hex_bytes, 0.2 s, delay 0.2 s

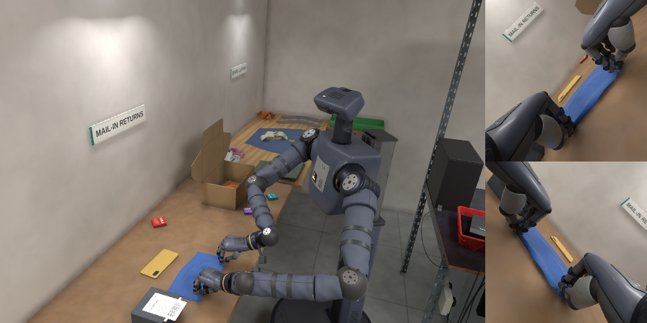R -55 920 1094, -45 88 16, -89 -45 -4, 0, tips 15 41 121, 21 48 125, 5 44 124, -13 47 121, -28 49 110. L -112 921 943, -44 88 15, 67 44 -60, 0, tips 14 -37 122, 21 -43 123, 2 -46 125, -12 -47 122, -28 -49 110. Base. Camera 1742, 1 41 91, 100 -3 0

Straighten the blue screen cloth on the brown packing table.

7F98057E8800800800D067E968186A81C95D83580691E8237F38C98027FF8C880C8017FE7E4800800800D3B7E797D86881369B8377E86ED8297FE7337F57FF73880C800800800
